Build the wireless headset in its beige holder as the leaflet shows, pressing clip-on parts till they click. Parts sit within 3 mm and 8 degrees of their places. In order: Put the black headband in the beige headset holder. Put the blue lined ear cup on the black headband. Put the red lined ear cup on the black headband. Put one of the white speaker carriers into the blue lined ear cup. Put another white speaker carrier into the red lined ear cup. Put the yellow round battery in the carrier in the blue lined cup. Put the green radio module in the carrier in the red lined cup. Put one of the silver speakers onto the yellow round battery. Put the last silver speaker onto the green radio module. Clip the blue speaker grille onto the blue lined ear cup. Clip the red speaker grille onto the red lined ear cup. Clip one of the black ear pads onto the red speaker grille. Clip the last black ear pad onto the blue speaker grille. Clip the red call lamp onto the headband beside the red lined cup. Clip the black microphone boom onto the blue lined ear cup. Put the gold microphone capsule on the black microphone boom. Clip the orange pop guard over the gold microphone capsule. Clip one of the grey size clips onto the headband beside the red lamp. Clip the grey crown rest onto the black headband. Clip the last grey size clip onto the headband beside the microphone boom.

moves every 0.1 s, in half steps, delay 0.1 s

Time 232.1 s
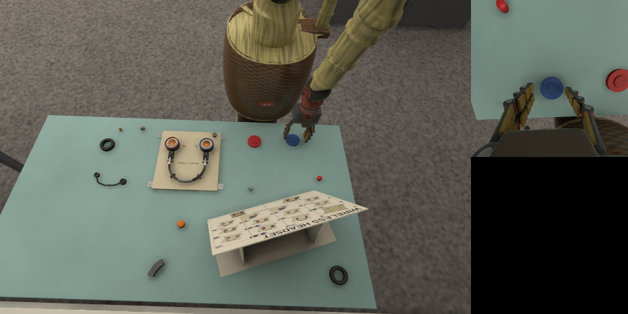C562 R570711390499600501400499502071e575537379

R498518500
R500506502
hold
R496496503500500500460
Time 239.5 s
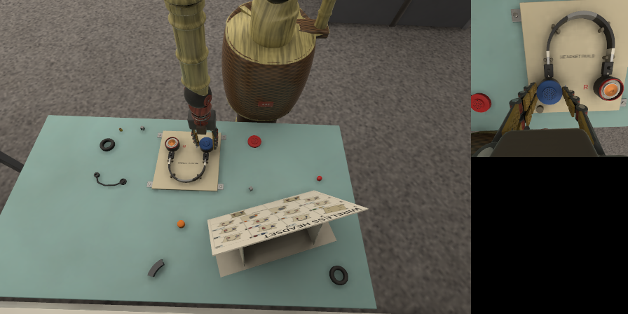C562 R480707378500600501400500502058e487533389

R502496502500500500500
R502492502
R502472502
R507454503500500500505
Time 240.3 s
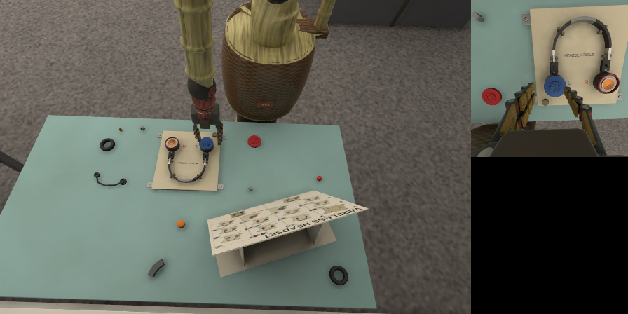C562 R485699380500600501400500502066e494526392

R614496522
R614498524
R614500524
R614504522
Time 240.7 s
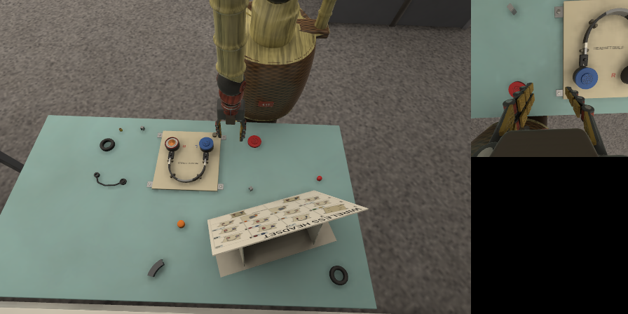C562 R507698384500600501400500502071e508524387

R605516519
R589530518
R557542512
R525548506
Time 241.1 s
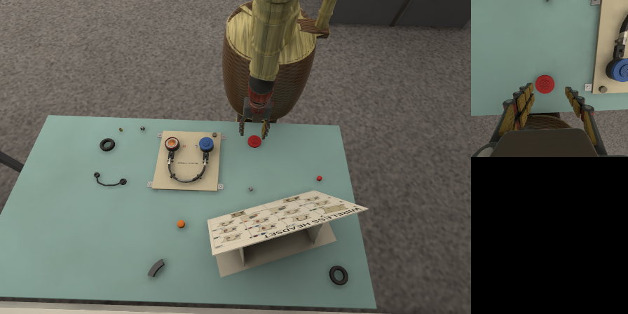C562 R528701388499600501400499502071e527527381

R505532503
R498512502
hold
hold
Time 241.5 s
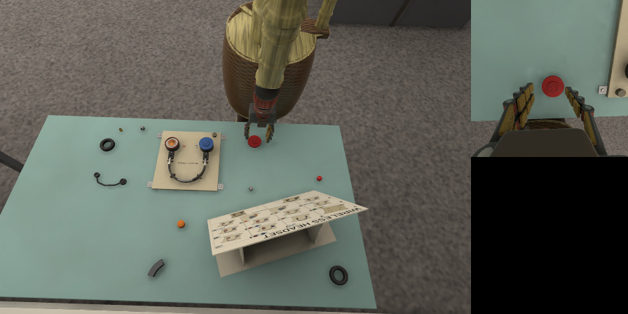C562 R531708388500600501400500502071e529535376

hold
hold
R496498501
R496498501
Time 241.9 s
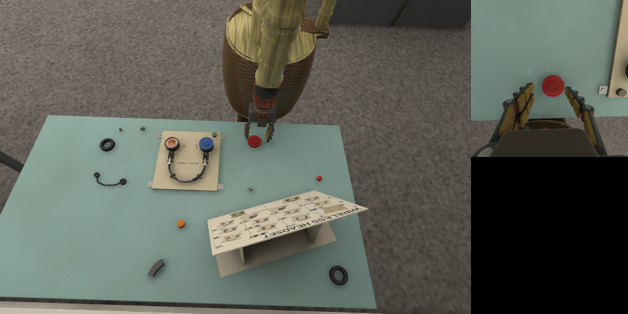C562 R531708388500600501400500502071e529535376

R496498501
hold
hold
hold
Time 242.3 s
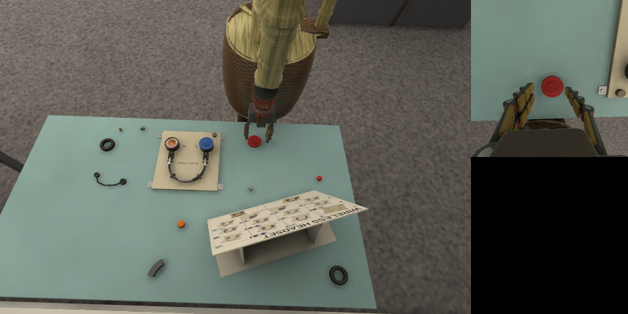C562 R531708388500600501400500502071e529535376

R492512499
R485524497
R487532498
R494526499
R498516502
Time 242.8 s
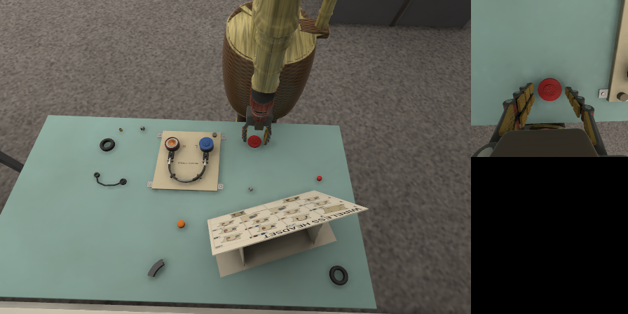C562 R529712387500600501400500502071e526539374

hold
hold
R500496502500500500490
R498498502500500500460
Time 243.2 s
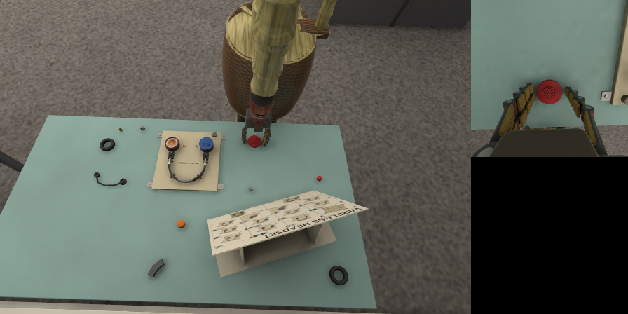C562 R529715387500600501400500502071e526542372

R498498500500500500460
R498498502500500500460
R500496502500500500460
R500498502500500500460
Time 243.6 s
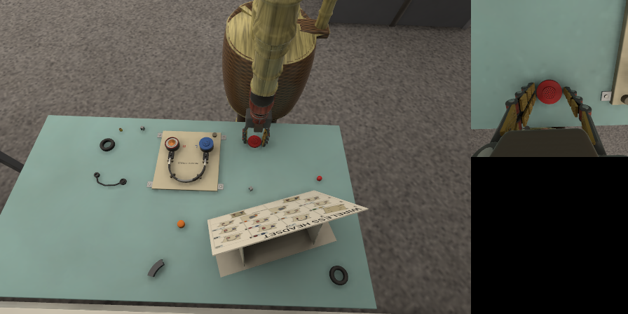C562 R529714387500600501400500502062e526542372

R498500502500500500490
R498500502500500500490
R498496502500500500490
R498474502
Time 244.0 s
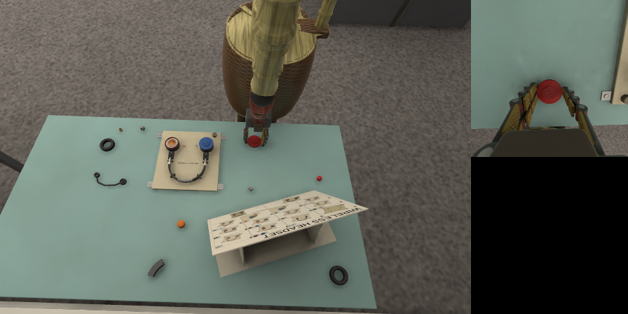C562 R529714388500600501400500502056e526542373

R498450500
R494434501
R484432501
R453442498
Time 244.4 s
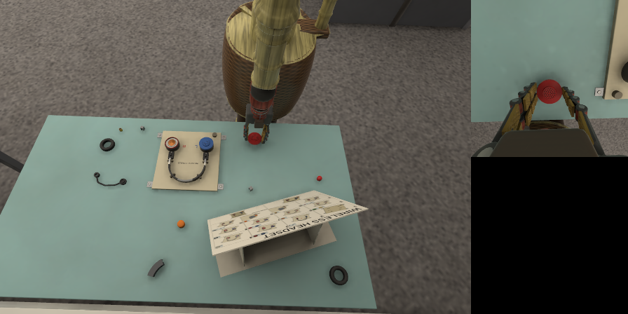C562 R529708387500600501400500502056e526533378

R422458494
R397476492
R388488490
R386496490
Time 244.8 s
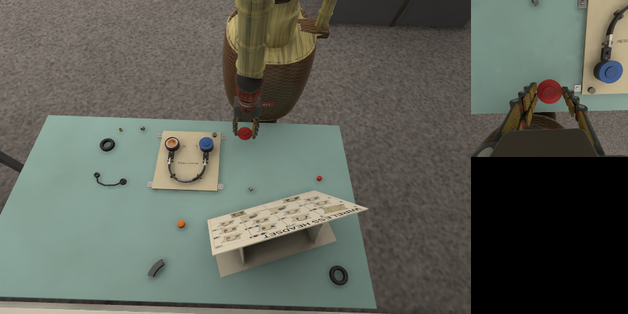C562 R515698386501600501400501502056e514524387

R389498492
R389498492
R389496492
R384496491
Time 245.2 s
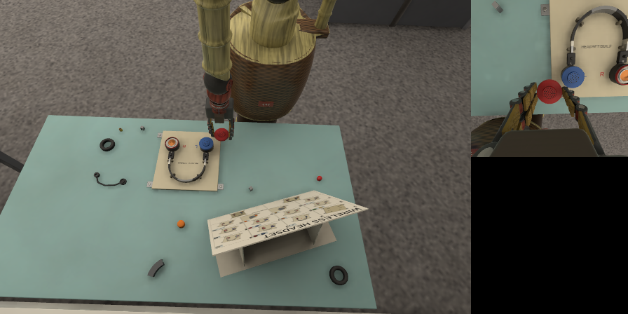C562 R492698384501600501400501502056e497524393

R384494491
R385496493
R386496490
R386502490
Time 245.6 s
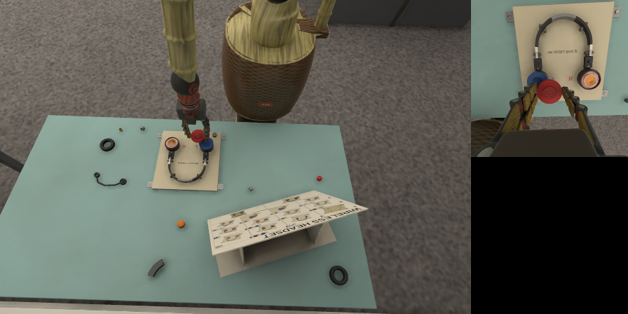C562 R469697382501600501400501502056e485526399

R393508491
R416518495
R445524498
R473520499
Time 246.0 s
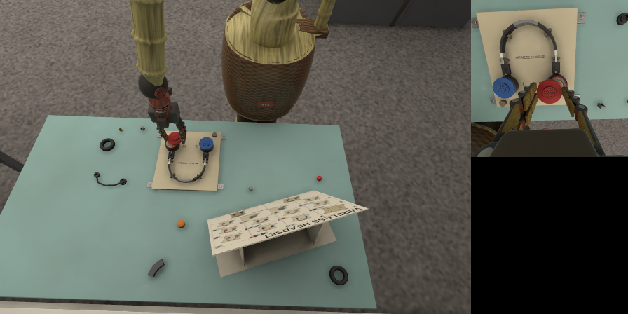C562 R448700380502600501400502502056e474531402

R492508499
hold
hold
R502498502
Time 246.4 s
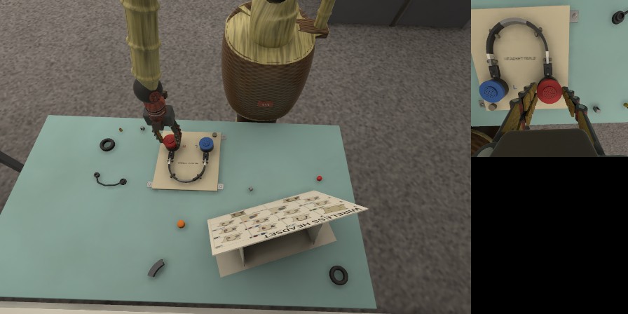C562 R444703379501600501400501502056e472534402

hold
hold
hold
R503496504
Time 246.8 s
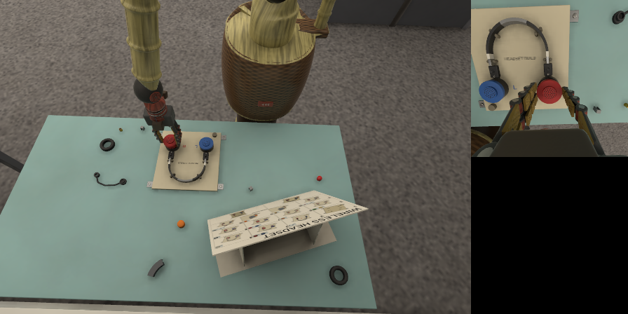C562 R444703379501600501400501502056e472535402

R505494503
hold
hold
hold
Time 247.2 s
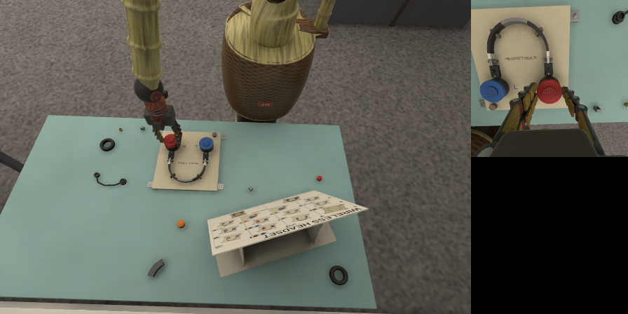C562 R445703379501600501400500502056e472534402

hold
R502504502
R502510502
R502512502
R500506500
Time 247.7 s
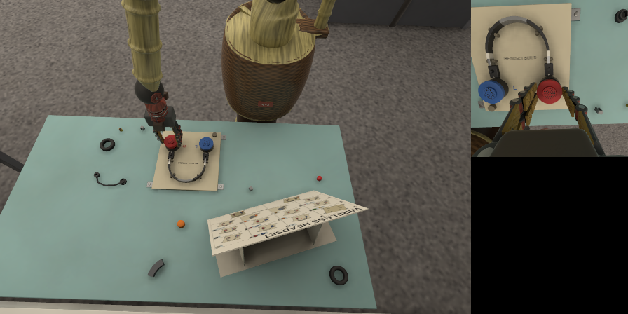C562 R445704379501600501400501502056e471536401

R502502502
hold
hold
hold
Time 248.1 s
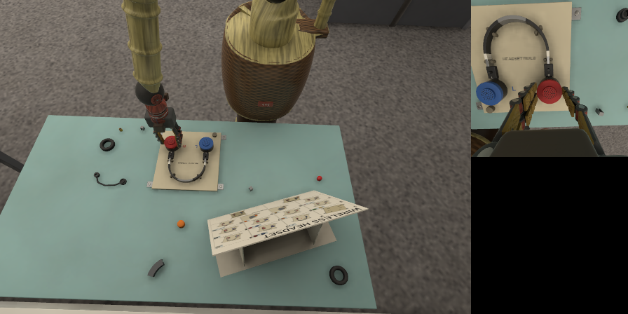C562 R445705379501600501400501502056e471537401

R502500502
R502502502
R502506502
R502508502
R502514502
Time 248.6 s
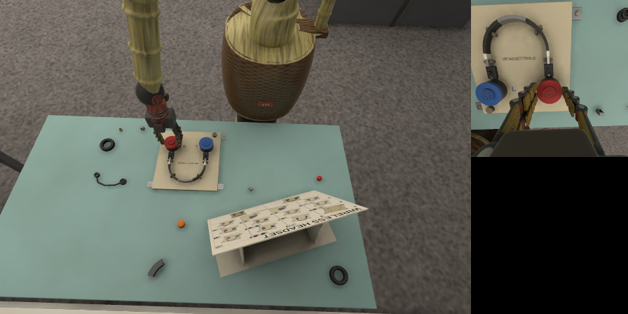C562 R445706379501600501400501502056e471537401

R502518502
hold
hold
R503502504
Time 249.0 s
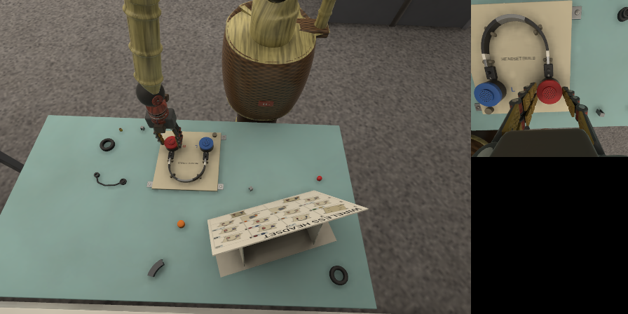C562 R445707379500600501400500502057e470538400

R503492504
R503490504
R502488502
hold
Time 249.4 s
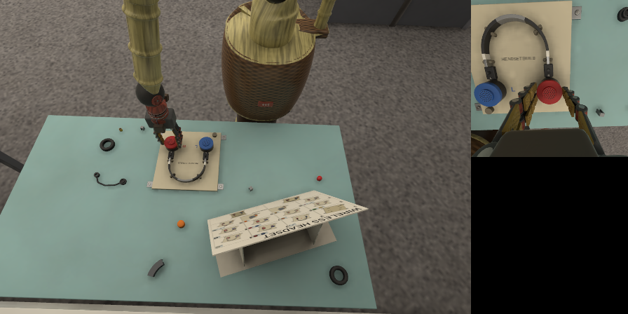C562 R445706379500600501400500502056e471537401

hold
hold
hold
R502500502
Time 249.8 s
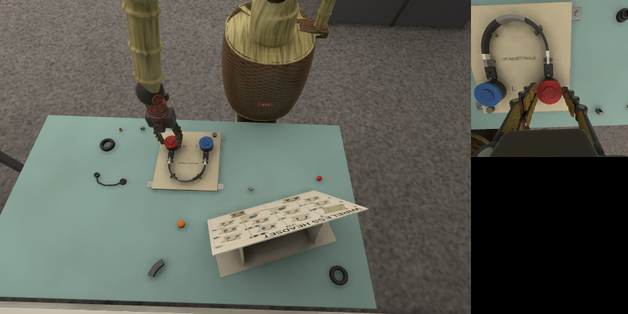C562 R445706379500600501400500502056e471537401

R502504502498500500510
hold
hold
hold
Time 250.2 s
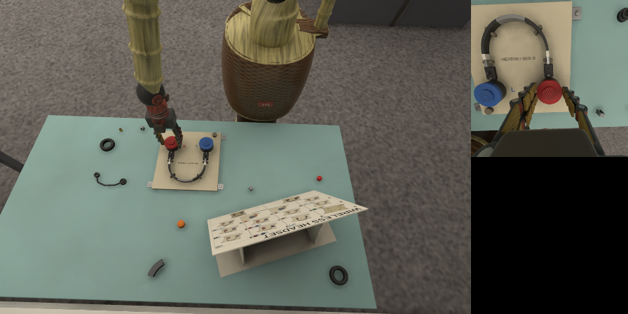C562 R445706379500600500400500502057e470537401

hold
hold
R500494502
R502476502
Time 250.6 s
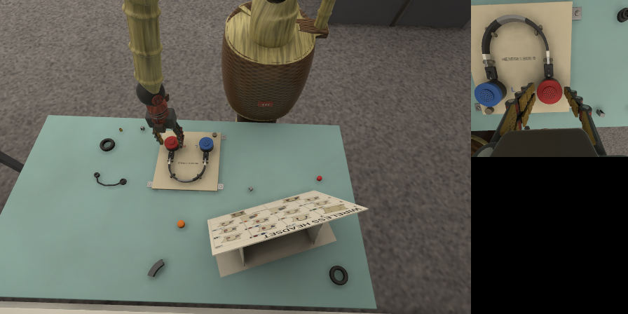C562 R445706379500600500400500502066e470537401

R498458502500500500504
R478452504
R450464505
R421478504
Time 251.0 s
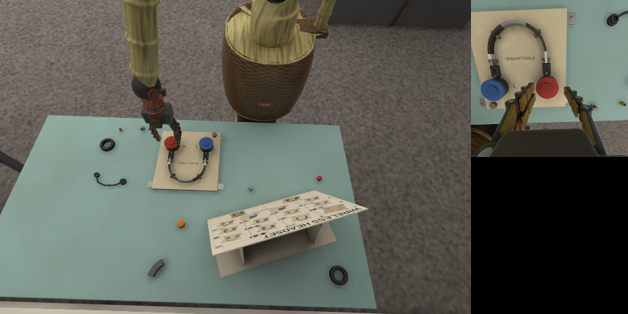C562 R442699380500600500400500502066e472533403

R403488504
R393494505
R393494505
R396494507
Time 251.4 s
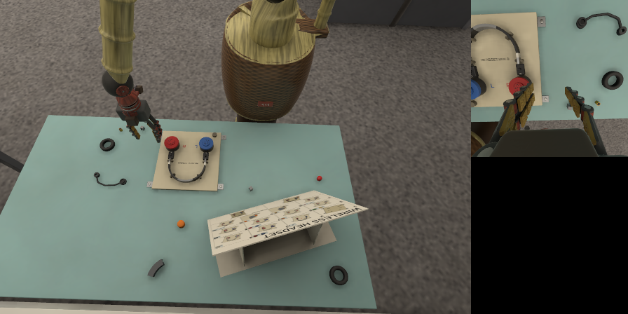C562 R421698380501600500400501502070e465536407

R398494507
R396496507
R396498507
R395500505
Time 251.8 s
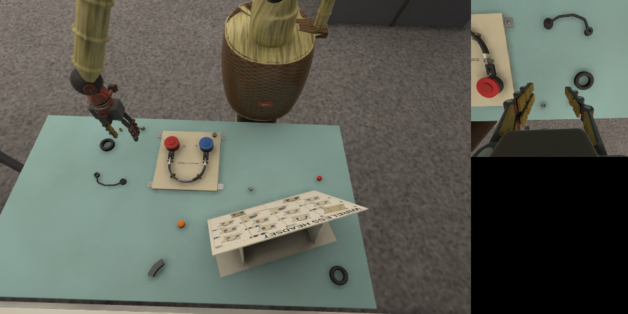C562 R400698381501600500400501502070e456543411

R398504507
R411516504
R430530505
R460544503
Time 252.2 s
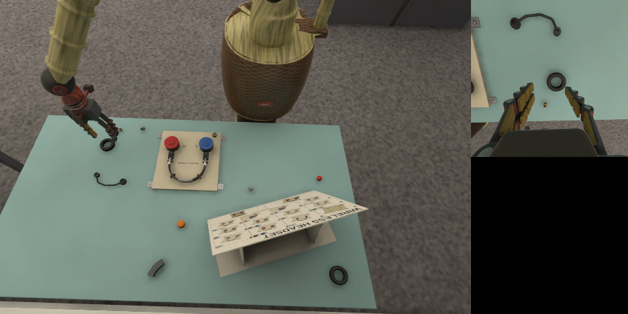C562 R380701381502600500400502502070e447555413

R484546503
R500530502
hold
hold
